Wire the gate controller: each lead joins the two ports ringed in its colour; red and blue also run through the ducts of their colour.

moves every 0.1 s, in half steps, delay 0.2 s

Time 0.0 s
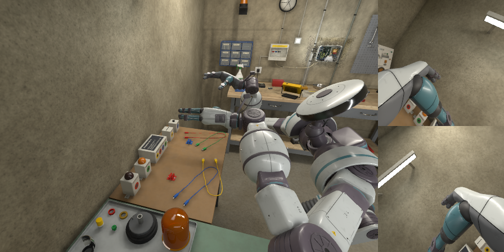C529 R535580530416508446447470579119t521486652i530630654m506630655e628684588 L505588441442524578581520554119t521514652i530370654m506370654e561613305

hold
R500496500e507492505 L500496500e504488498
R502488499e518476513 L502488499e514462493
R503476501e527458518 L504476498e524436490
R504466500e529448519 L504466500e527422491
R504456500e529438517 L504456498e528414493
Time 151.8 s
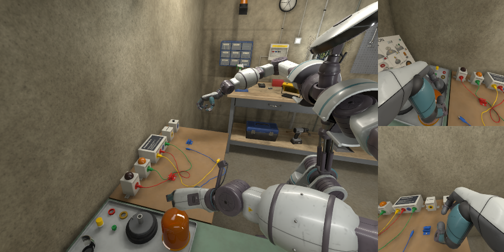C529 R526647576468576444413500550011t524536633i526581635m509554593e674577627 L493646380488577563598500518011t524464633i526419635m508446593e615577287

B501462483
B502464484
B502467485
B502470486
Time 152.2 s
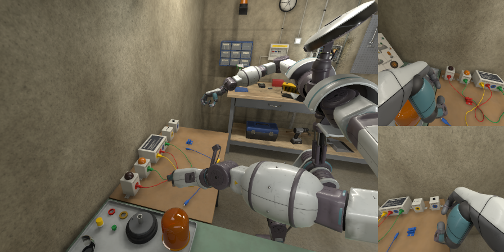C529 R534647598466576445416500554011t524536633i526581635m509554593e685577641 L492646404491577563599500513011t524464633i526419635m508446593e609577304

B501474488
B501479490
B500484493
B500490496
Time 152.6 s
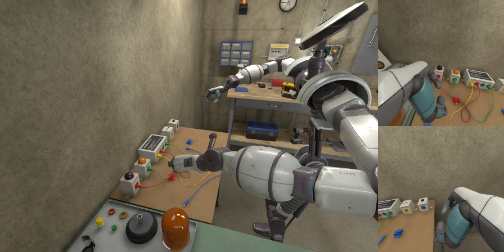C529 R541647614464576447418501557011t524536633i526581635m509554593e693577651 L491646422494577563600500509011t524464633i526419635m508446593e605577317

hold
hold
B500500500
hold
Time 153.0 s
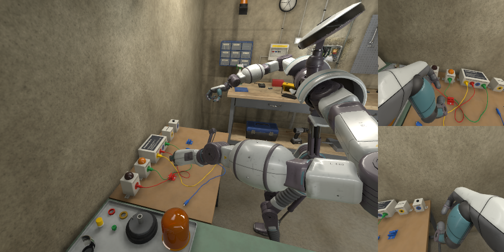C529 R544647619463576447418501558011t524536633i526581635m509554593e695577653 L492646427494577563600500509011t524464633i526419635m508446593e605577320

hold
hold
hold
hold
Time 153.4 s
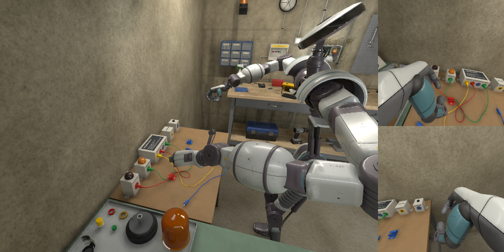C529 R544647619463576447418500558011t524536633i526581635m509554593e695577653 L492646427494577564600500508011t524464633i526419635m508446593e605577320

hold
hold
hold
hold
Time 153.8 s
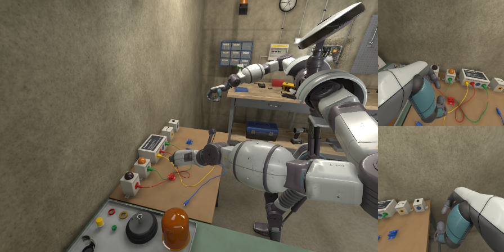C529 R543647619463576447418500558011t524536633i526581635m509554593e695577653 L492646427495577564600500508011t524464633i526419635m508446593e605577320

hold
hold
hold
hold
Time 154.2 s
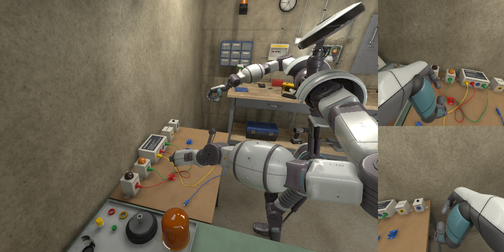C529 R544647619463576447418500558011t524536633i526581635m509554593e695577653 L492646427494577564600500508011t524464633i526419635m508446593e605577320

hold
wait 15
L502502506500494500500e498502501
L505504511497486499500e496504501
L509510525497478499500
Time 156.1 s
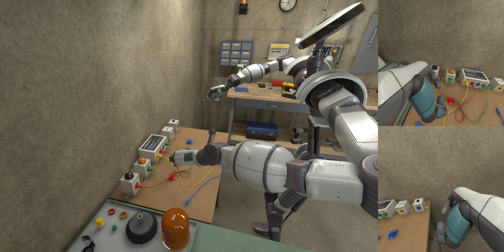C529 R544647619463576447418500558011t524536633i526581635m509554593e695577653 L492646427494577564600500509011t524464633i526419635m508446593e604577320

Re500500500 L511514538496472501500e487560509
L515520560496468501500e506700527
L522532581494460499500e527854578
L531548606495448496500
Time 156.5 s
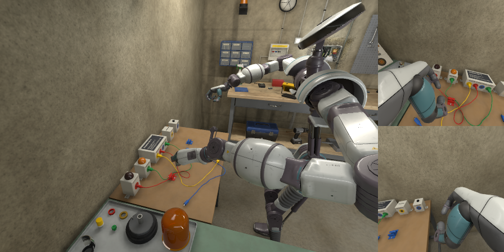C529 R544647619463576447418500558011t524536633i526581635m509554593e695577653 L493647431487578562598500520011t524464633i526419635m508446593e602580321

L537554612496434498500
L546570604497424495500
L550572599499418496500e526890708
L551570600499420496500e517836728
